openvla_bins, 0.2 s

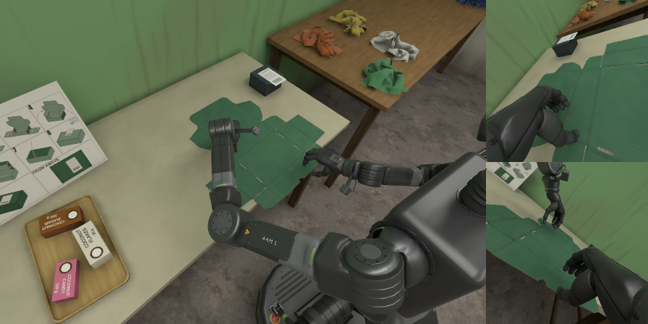R 249 23 1040, -38 31 87, -62 -79 1, 35, tips 15 22 124, 21 72 125, 4 73 126, -12 75 122, -28 77 109. L -26 -75 1077, 8 56 82, -7 83 -56, 51, tips 15 -14 124, 21 -79 125, 4 -80 125, -12 -80 122, -27 -79 109. Base. Camera 1644, 10 -60 -79

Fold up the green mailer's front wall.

128 129 128 129 127 129 106 128 128 128 128 128 128 128 128 128 128 128 128 128 128 128 128 129 130 128 128 128 113 128 126 128 128 130 128 128 131 128 128 131 128 128 131 128 128 128 128
